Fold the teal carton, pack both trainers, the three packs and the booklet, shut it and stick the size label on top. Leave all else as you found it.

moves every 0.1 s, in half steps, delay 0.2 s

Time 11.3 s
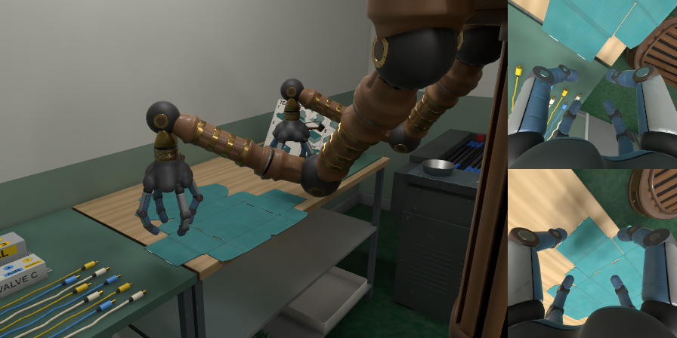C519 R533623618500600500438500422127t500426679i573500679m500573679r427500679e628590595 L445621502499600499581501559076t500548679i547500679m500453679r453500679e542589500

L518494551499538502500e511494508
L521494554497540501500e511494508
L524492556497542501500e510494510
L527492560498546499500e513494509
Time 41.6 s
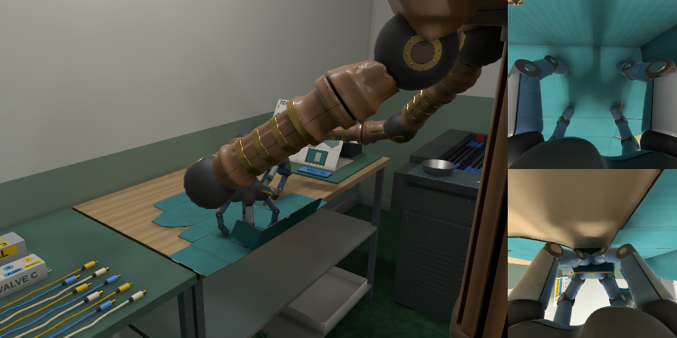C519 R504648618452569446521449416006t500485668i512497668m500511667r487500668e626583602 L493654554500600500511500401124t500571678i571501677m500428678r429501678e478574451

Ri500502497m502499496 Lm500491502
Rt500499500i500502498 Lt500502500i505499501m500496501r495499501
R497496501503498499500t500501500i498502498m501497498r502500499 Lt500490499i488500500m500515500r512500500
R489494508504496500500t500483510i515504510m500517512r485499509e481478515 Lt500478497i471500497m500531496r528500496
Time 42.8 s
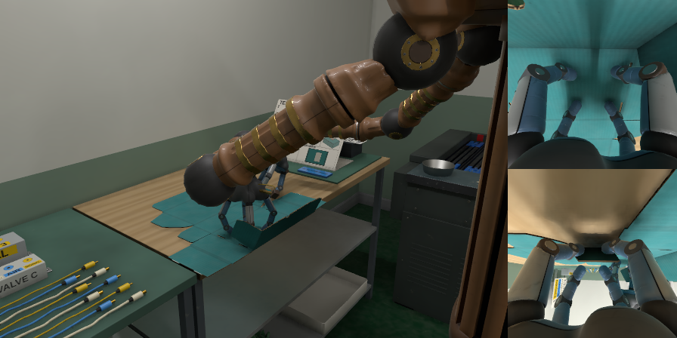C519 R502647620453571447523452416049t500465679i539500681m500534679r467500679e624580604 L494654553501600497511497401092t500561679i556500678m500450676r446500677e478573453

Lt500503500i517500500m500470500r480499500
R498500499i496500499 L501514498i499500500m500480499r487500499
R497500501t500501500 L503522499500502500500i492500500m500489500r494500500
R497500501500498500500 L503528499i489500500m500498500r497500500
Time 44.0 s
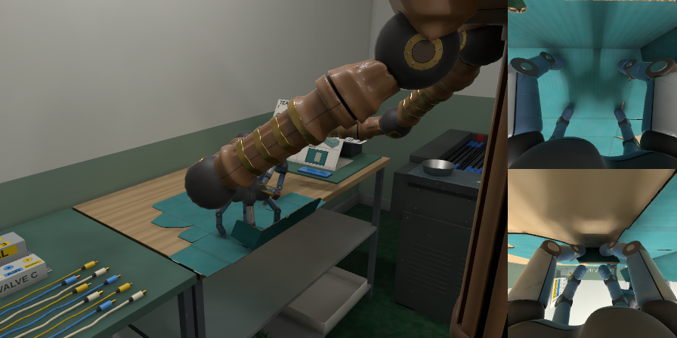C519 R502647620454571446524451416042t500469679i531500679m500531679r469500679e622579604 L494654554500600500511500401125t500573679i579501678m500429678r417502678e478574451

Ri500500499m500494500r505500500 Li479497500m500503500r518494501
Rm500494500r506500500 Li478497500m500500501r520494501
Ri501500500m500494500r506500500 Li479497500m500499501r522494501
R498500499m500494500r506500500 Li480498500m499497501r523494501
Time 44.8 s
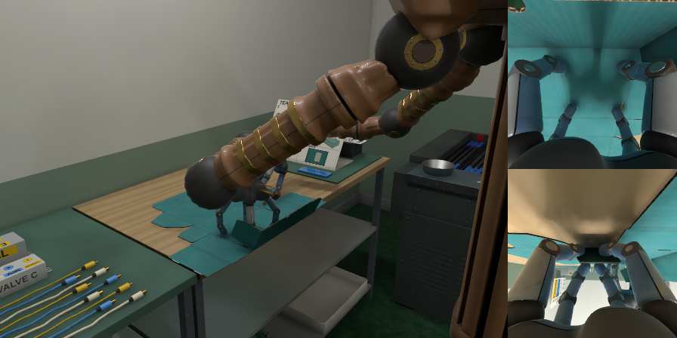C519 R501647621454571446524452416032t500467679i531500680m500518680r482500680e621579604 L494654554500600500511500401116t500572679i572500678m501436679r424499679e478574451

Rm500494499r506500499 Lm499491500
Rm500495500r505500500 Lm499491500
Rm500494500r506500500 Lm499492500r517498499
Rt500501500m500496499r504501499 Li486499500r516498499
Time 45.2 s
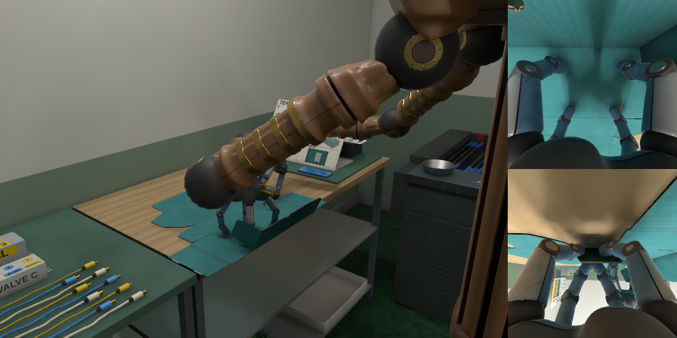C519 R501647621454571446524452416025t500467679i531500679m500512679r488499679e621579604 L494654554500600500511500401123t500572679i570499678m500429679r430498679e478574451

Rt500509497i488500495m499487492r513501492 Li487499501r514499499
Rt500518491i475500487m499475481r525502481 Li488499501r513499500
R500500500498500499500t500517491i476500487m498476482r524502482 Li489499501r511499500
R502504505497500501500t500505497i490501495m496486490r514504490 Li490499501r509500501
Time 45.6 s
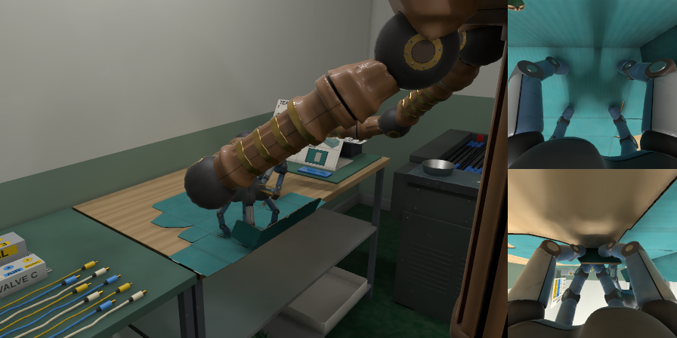C519 R501647621454571446524452416015t500472677i526500677m503507678r493497678e621579604 L494654554500600501511501401126t500572679i568500678m499427679r433498678e478574451

R504508509496500503500t500502499i495502498m497491494r509503494 Li491499501r508500501
R505510512495498504500t500501500i499501500m499497499r502500499 Li492499501m501498500r506501501
R503508511496498503500t500499500i501500500m500499500r500499500 Li493499502m501499501r505501502
R501504507497500501500t500498500i502500500m500500499r499499500 Li494500502r504501502
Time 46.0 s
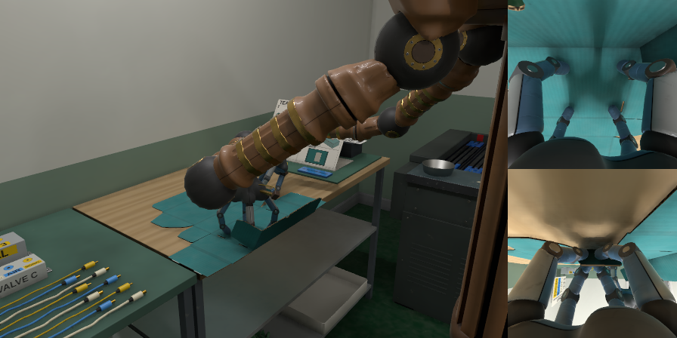C519 R502649622453568444525449417012t500475675i522498675m504507677r494496677e620579604 L494654554500600500511500401127t500572679i568499679m499426679r434498678e478574451

Rt500498500i502500499m500501499r499499499 Li495499502r502501502
Rt500498500i502501499m500501499r498499499 Li496499501m501500500r501501502
R500498500t500494503i506502503m496502501r497503501 Li497499501r500501502
Rt500501500i498502500m496493496r506504497 Li498499501m502500500r498501502
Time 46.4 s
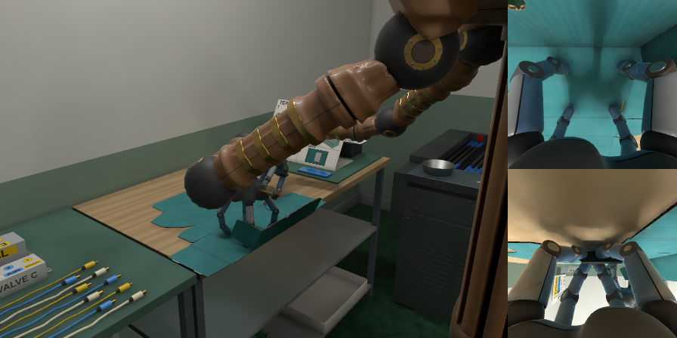C519 R502650623453567442526448419016t500473676i525498675m504509677r491496677e618579604 L494654554500600501511501401127t500572679i568500679m499426679r434499678e478574451

Rt500507498i490502497m497487493r514504493 Li499499501r497502502
Rt500513494i481501491m498480487r521502487 Lm502501500r496502502
Rt500512494i481501490m497478485r522503485 Li501499502r495502502
Ri482501490r522503485 Lr493502502
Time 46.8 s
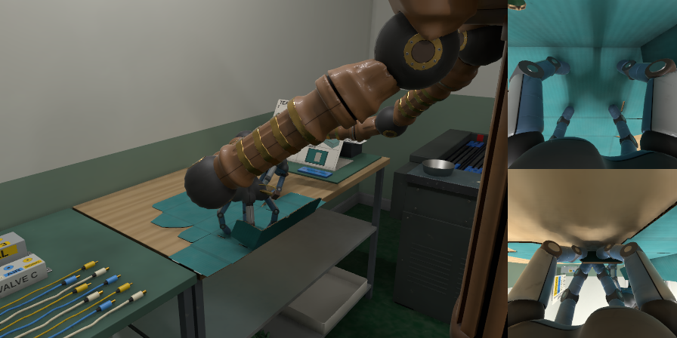C519 R502650623453567443526448418013t500475676i524499676m503507677r493497676e618579604 L494654554500600501511501401126t500572679i568500679m499426679r434499679e478574451

Rt500511494i481502489m497475483r525503483 Li502499502r492502502
Rt500513492i478502486m497472479r528503479 Li504499502m501501500r491502502
Rt500516491i475502484m497469476r531503476 Lr490502502
Rm497469475r531503475 Li506498502m501502500r489502502
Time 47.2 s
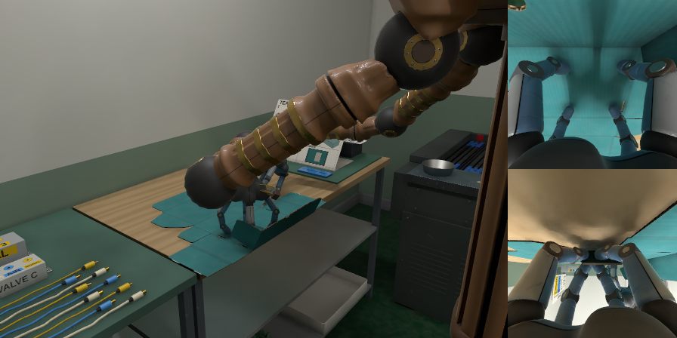C519 R502649623452566442526448419011t500477675i521498675m503507677r493497677e618579604 L494654554500600501511501401126t500572679i567500679m500427679r433499679e478574451

Rt500515491i476503484 Li507498502r488502502
Ri477504485 Li508498502r487502502
R498494495507500499500t500512492i480504487m497471477r529503477 Li509498502r486503502
R495476484521500503500t500511494i482504489m497473480r527503480 Li510498502r484503502
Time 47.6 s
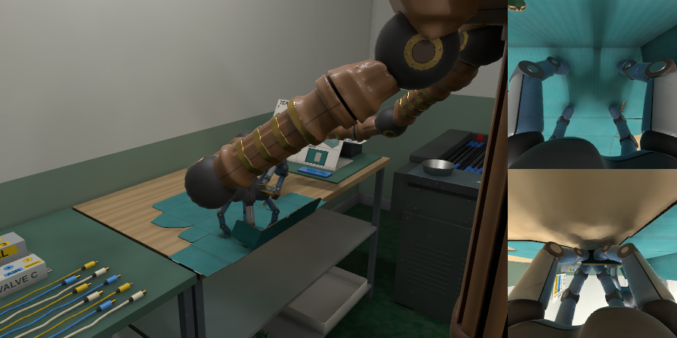C519 R502649623452566442526448419009t500478675i519497674m503507677r493497677e618579604 L494654554500600500510500401126t500572679i567500679m500427679r433499679e478574451

R495464475533502502500t500509495i485504491m497476482r525503482 Li511498502r483503501
R496464470540504497500i487504492m497477483r523504483e556504505 Li512498502r482502501
R495470468544506490500t500508495 Li513498502m501502500r481502501
R493476467546508486500i488504493m497478484r522504484 Li514498501r480502501
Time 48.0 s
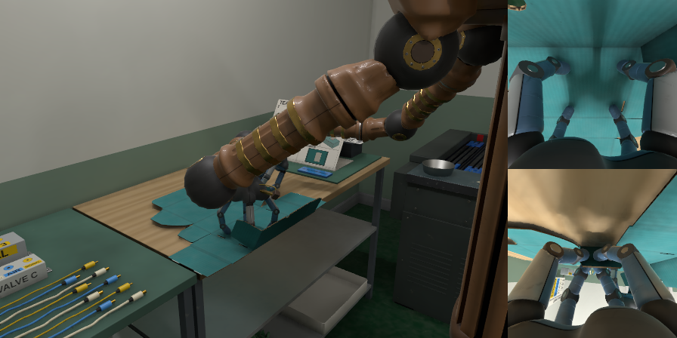C519 R501644620451575455525463411008t500478674i518498674m503506676r493496676e626581603 L494654554500600500510500401125t500572679i567500679m500427679r433500678e478574451

R493480467544510485500t500507496 Li515498501r480502501
R494482465544512485500 Li516498501m500502500r479502501
R494484465544512485500m497479485r522504485 Li517498501r479502501
R493488462544514485500i489505493 Li518498501r479502501
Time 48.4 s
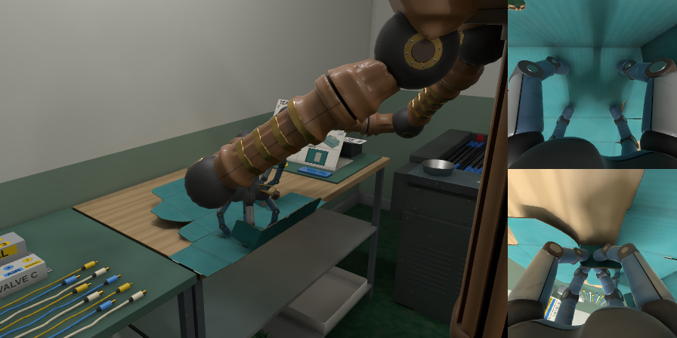C519 R500640614457590487517493402008t500478674i518498673m503506676r493496676e633580606 L494654554500600501510501401125t500572679i568500678m501428679r431500678e478574451

R498490462543514492500 Lm499502500
R512492461539512503500 Li519498501r480501500
R528494461535508512500 Li520497501
R541498458526504519500e554534477
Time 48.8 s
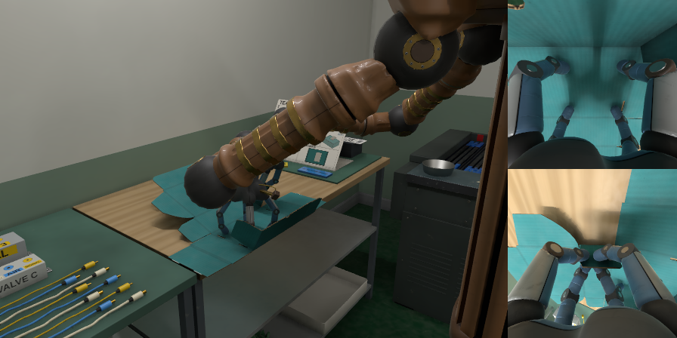C519 R499638608464591521507525403008t500478674i519498673m503506676r493496677e628578606 L494654554500600501510501401125t500572679i569500678m501428679r428501678e478574451

R546502457516502516500 Li520497501m498501500r484501501
R548510458504500502500
R544520460491500488500i489506494 Li519496501m497500500r489501501
R540532465481500476500 Lm498500501r491501501
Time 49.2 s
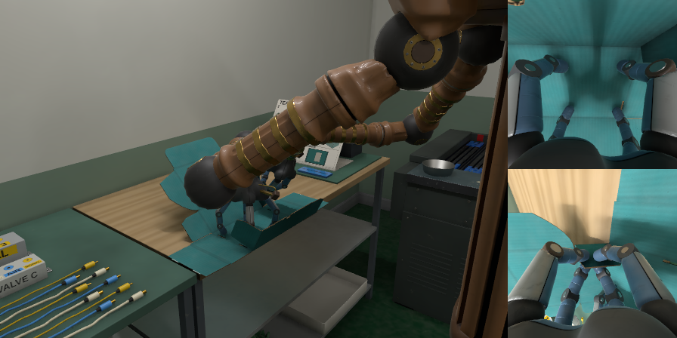C519 R507637600454581537500542409008t500479674i518498673m502507676r493496677e639585602 L494654554500600500510500400124t500572679i572501678m501429678r422501678e478574451

R531534469479500472500 Lm499500501r492501501
R516522484487500482500i491506495 Lr493501502
R506514494494498490500t500505498 Li516497501r494501502
Lm499499500r495500501
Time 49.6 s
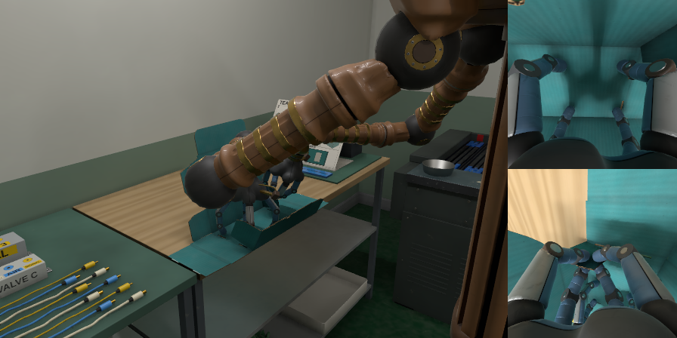C519 R515642594465589528504532405007t500480673i517498673m502507676r493496677e640585601 L494654554500600501510501400124t500572679i575500679m500429679r422500679e478574451

Li514497501m499499500r496500501
R502510496497500496500t500507496i488506492m498476482r525504481 Li513497501r497500501
R505520491496510500500t500514492i478506485m498467472r534504472 Lm499498500r498500501
R506532485494520503500t500515491i477506483m498465470r535504470 Li512497501r499500501
R503538481488526501500 Li511497501r500500501
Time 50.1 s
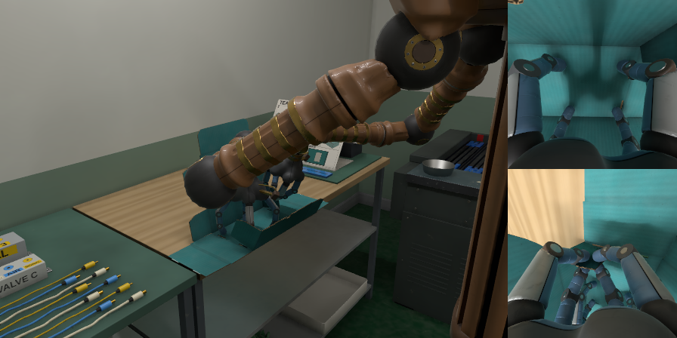C519 R515642594466590527504531405007t500480673i517498673m502507676r493496677e640585601 L493654554500600500510500401124t500572679i575500679m500429679r422500679e478574451

R496540482484530500500t500513493i477507483r535503470 Li510497502r501501501
R486536483481532501500t500511494i478508484r536502470 Lr502501501
R480536482481534501500t500513493i477505484r535503471 Li509498502m500499500r503501501
R483536486487522500500 Lr504501501
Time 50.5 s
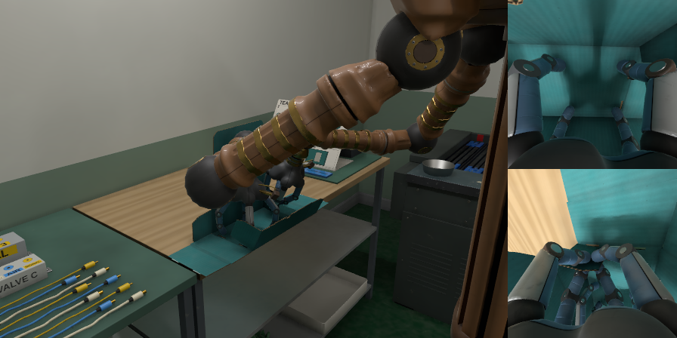C519 R516646591467590528484524404004t500482671i515495672m502506676r493497676e640592594 L493654554500600500510500401125t500572679i576499679m500428679r423499679e478574451

R488534489 Li509498501r506501501
R491532491494500499500 Li508498501r507501501
R493532492 Lr508501501
Li506498501
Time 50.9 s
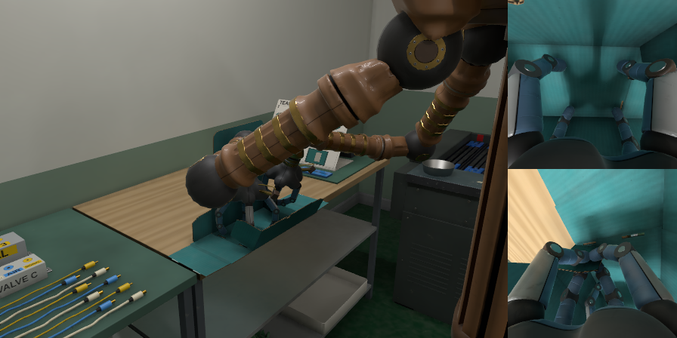C519 R514646590470591527468517407003t500481671i514491671m503504675r493495676e636596589 L493654554500600500510500401125t500572679i575500679m499428679r422500679e478574452

Rt500513493i480509486m497469474r534505472 Lm500499500r509501501
R486524492492502498500t500512494i481509487m497471475r532505474 Li505498501r510501501
R477516492488510501500t500511495i482509489m497472477r531504476 Lm500499500r511501501
R470516493482524504500t500510495i483509489 Li503498502r512501502
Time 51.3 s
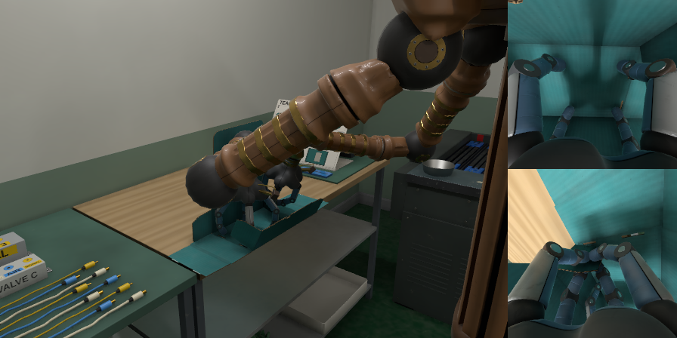C519 R514646590469591527467516407003t500481671i514491671m503504675r493496676e637596589 L493654554500600500510500401125t500572679i576500679m500428679r423500679e478574452

R470520493477536508500i484508489m498472477r530504476 Li502498502r513501501
R478536495480528507500t500509496i485507490r530503477 Li501498502
R486554497486514508500i486507490m499471477 Li500498502m500501500r513502501
R489564499490504510500t500508496i487508492m499472478 Li499498502r514502501
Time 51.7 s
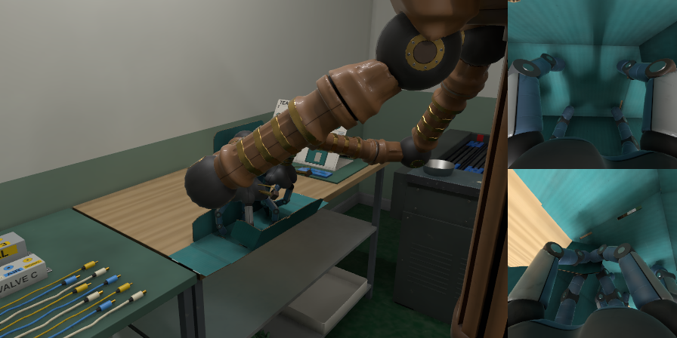C519 R509646588470593523447504415005t500482671i512492670m501506676r492497676e632600584 L493654554500600500510500401126t500572679i577500679m500427679r424500679e478574451

R492564498493500512500i488509493 Li498499502r515502501
R495556497496496516500 Li498499502r516502501
R494548494496494516500 Lr517502500
R494538494496496512500 Li497498501r518502500
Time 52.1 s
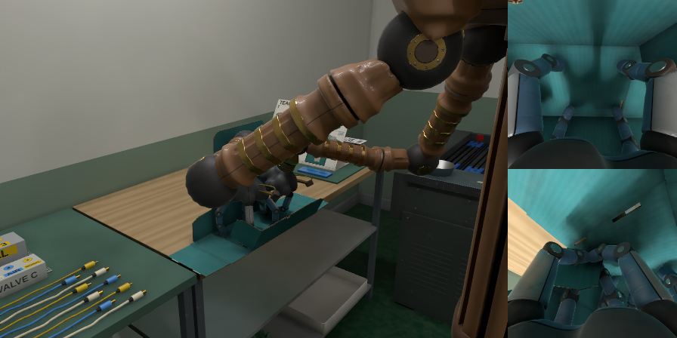C519 R508652588463591521443496418005t500481671i512490669m502506676r493497676e635604578 L493654554500600500510500401125t500572679i576500679m500428679r423500679e478574452

Li496499501r519502500
Lr519502500
Li495499502r519502500
L506528497r519502499
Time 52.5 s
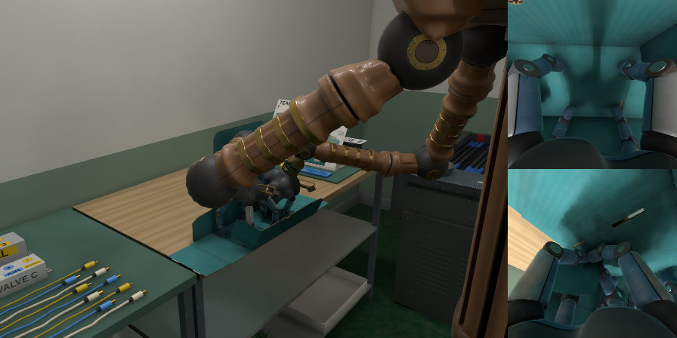C519 R508654588457588521444492418005t500481671i512490668m502506676r492497676e641607574 L493654554500600500510500401125t500572679i576500679m500428679r425500679e478574452

L504506500498500499500i494499502r519501499
L500476504498502499500t500498500i496499501m500502500r511500500
L495434509t500495500i495501499m500505500r498499500e482470508
L499402506m500505500e475456509
L499398502t500495500i495501499m500505500r498499500e476456507
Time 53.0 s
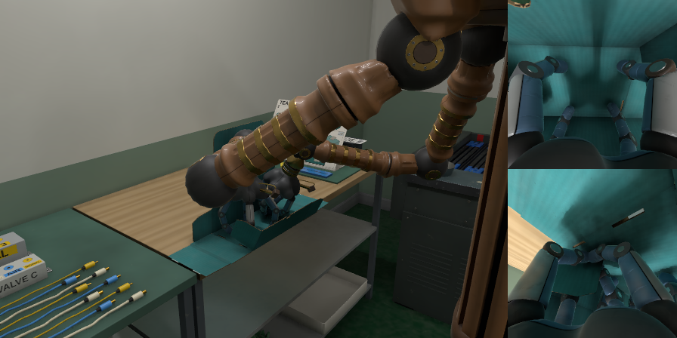C519 R508654589457588521444492418005t500482671i512490668m502506676r492497676e641607574 L494652554501600499510499400124t500572679i571499680m500428679r442501678e477573452

L493406496501502498500t500493500i493500500m500507500r502499500e477462501
L474438472511500497500t500489500i488500500m500511500r505500500e479488450
L451474444520500493500t500488500i488500500m500512500r506500500e486518392
L438494425526500489500t500488500i487500500m500512500r510500500e497532362
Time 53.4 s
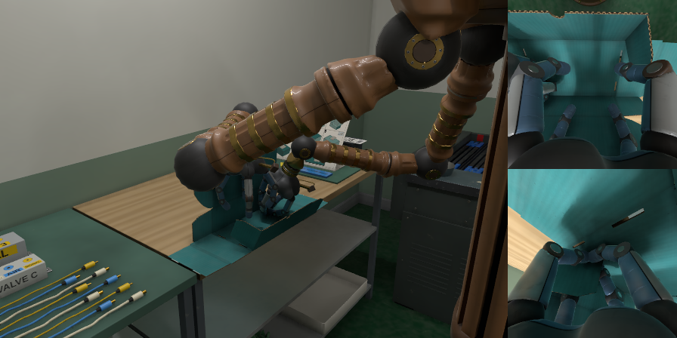C519 R508654589457588521444492418005t500481671i512490668m502506676r492497676e641607574 L493630555500600500509500400111t500565679i566500679m500434679r438500679e472564453

L437500423528500490500t500489500i488500500m500512500r512500500e510534360
L438504425527500492500t500488500i487500500m500512500r512500500e523534365
L439506428526500489500t500488500i487500500m500512500r512500500e536536371
L437514432527500487500t500488500i487500500m500512500r512500500e546538382
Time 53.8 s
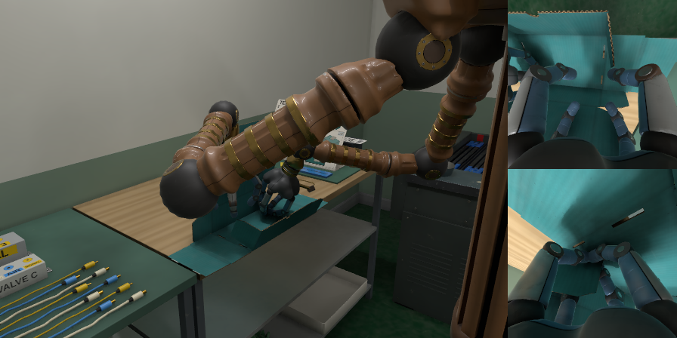C519 R508654588457588521444492418005t500481671i512490668m502506676r492497676e641607574 L481626542506598519510518402082t500550679i550500679m500449679r448500679e471570426

L432530440530500487500t500488500i487500500m500513500r512500500e556542401
L431544451531500485500t500488500i487500500m500513500r512500500e560544423
L432552461532500483500t500488500i486500500m500513500r512500500
L432554474531500485500t500488500i486500499m500513499r512500500
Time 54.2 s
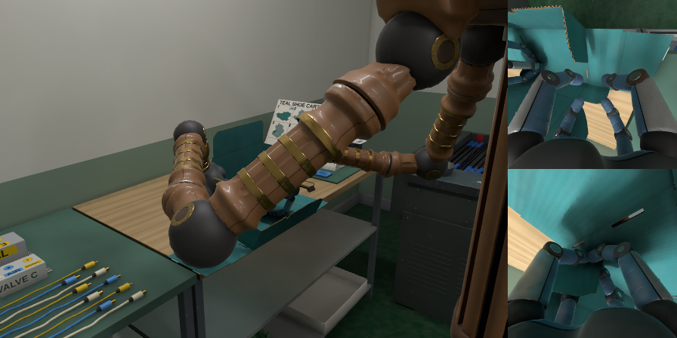C519 R508654588457588521444492418005t500481671i512490668m502506676r492497676e641607574 L467630528514591540512538408052t500534679i535500680m500463679r462500679e481578400

L428552498526502485500t500488500i487500499m500513499r513500500
L431546522521502486500t500495500i493500499m500506500r506500500
L437540545515500490500t500494500i494500500m500505500r506500500
L452532563510500494500t500495500i494500500m500505500r506500500e470490572
